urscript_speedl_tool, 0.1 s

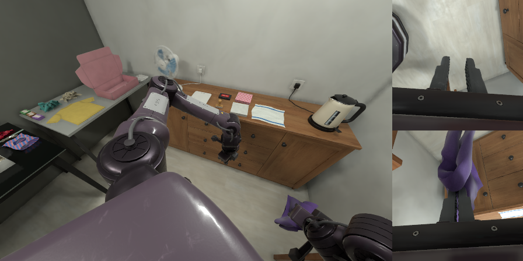R 370 532 99, 42 82 39, -68 0 73, 3. L 174 635 385, 14 98 10, 72 -17 67, 23. Base. Head 57 46. Camera 1477, 0 72 70, 100 0 0

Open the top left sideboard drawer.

speedl(in_tool([0.000, 0.000, 0.000, 0.00, 0.00, 0.00]), a=5) # right
rq_move(244) # right
speedl(in_tool([0.000, 0.000, 0.000, 0.00, 0.00, 0.00]), a=5) # left
rq_move(202) # left
set_base([0.173, 0.219, 0.45])
set_head([0.00, 0.00])
